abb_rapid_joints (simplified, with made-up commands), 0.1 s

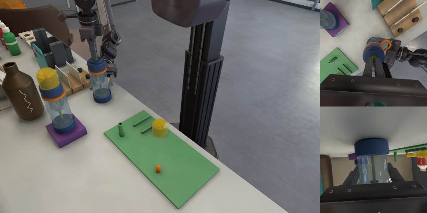R joints 48 59 -119 104 35 5 52, 407 -97 866, 58 74 -34, -78 62 0, 70. L joints 118 -10 -119 92 -55 26 -20, 404 -101 1027, 0 -1 -100, -55 -83 0, 6. Torso joints 811. Base. Camera 668 718 1454, -44 -62 -65, -82 58 1
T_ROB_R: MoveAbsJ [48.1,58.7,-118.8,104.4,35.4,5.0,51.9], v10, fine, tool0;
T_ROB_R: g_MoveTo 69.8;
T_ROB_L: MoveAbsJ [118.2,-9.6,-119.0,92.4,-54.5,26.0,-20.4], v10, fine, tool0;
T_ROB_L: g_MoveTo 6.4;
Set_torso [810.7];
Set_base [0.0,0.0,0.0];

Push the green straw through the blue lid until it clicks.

T_ROB_R: MoveAbsJ [48.4,59.0,-118.9,105.1,35.1,4.6,51.7], v30, fine, tool0;
T_ROB_R: g_MoveTo 60.1;
T_ROB_L: MoveAbsJ [118.6,-9.5,-118.8,92.5,-55.0,26.4,-20.5], v20, fine, tool0;
T_ROB_L: g_MoveTo 0.0;
Set_base [0.1,0.1,0.0];
